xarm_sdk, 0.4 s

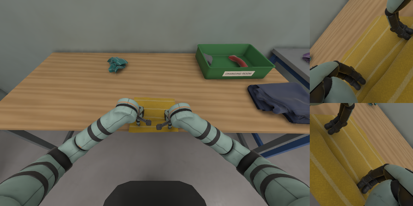R 438 -67 16, -12 -1 -99, 98 14 -12, 39, tips 13 14 105, 18 65 105, 4 65 105. L 451 74 26, -11 2 -99, -98 14 11, 43, tips 13 -12 104, 18 -67 105, 3 -67 105. Base. Head 0 43. Camera 152 0 541, 62 0 -78, 0 -100 0
right.set_servo_cartesian([438.1, -66.6, 15.7, -173.3, -0.1, 97.9])
right.set_gripper_position(415)
right.move_thumb(12.7, 13.5, 104.5)
right.move_index(17.5, 65.5, 105.2)
right.move_middle(3.6, 65.5, 105.1)
left.set_servo_cartesian([451.4, 73.5, 25.8, 173.5, 0.1, -98.3])
left.set_gripper_position(451)
left.move_thumb(12.7, -11.8, 104.1)
left.move_index(18.0, -67.4, 105.1)
left.move_middle(3.1, -67.0, 105.0)
base.move(0.0, 0.0, 0.0)
head.move(0.0, 43.1)

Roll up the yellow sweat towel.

right.set_servo_cartesian([438.1, -66.6, 15.6, -173.3, -0.1, 97.9])
right.set_gripper_position(416)
right.move_thumb(12.7, 12.7, 104.6)
right.move_index(18.1, 65.9, 105.7)
left.set_servo_cartesian([450.3, 75.3, 49.9, 180.1, 0.4, -98.3])
left.set_gripper_position(504)
left.move_thumb(12.8, -9.2, 104.1)
left.move_index(18.0, -69.7, 105.1)
left.move_middle(3.1, -69.4, 105.0)
base.move(-0.1, 0.0, 0.0)
